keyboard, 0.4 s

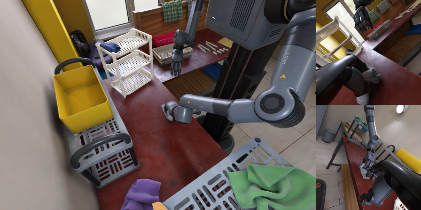R 111 611 815, -5 97 -25, -21 -25 -94, 52, tips 17 13 124, 27 81 125, 6 81 125, -16 81 121. L 65 721 567, -8 97 21, 35 23 -91, 12, tips 17 -31 123, 25 -58 124, 6 -61 124, -13 -56 121. Base. Camera 743, -2 75 66, 100 3 0

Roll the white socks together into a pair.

L> r3 s3 k1 x12 index 0 1 0 middle 0 1 0 ring 0 1 0
